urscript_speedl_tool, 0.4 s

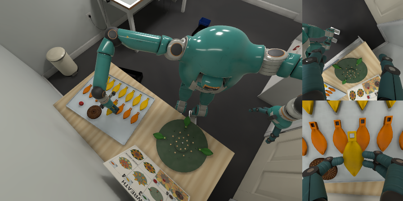R -313 875 356, -1 100 0, 84 1 -54, 40, tips 0 -28 129, 12 28 130, -12 29 130. L 476 652 173, 1 100 0, 13 0 -99, 126, tips 0 75 145, 12 -74 147, -12 -74 147. Base. Camera 1711, -4 90 43, 100 5 0

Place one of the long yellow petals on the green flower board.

speedl(in_tool([-0.087, 0.288, 0.001, -0.01, 0.00, 0.08]), a=5) # right
rq_move(205) # right
set_thumb([0.000, 0.000, 0.000]) # right
set_index([0.000, 0.000, 0.000]) # right
set_middle([0.000, 0.000, 0.000]) # right
speedl(in_tool([0.000, 0.000, 0.000, 0.00, 0.00, 0.00]), a=5) # left
rq_move(0) # left
set_thumb([0.000, 0.000, 0.000]) # left
set_index([0.000, 0.000, 0.000]) # left
set_middle([0.000, 0.000, 0.000]) # left
set_base([0.000, 0.000, 0.000])
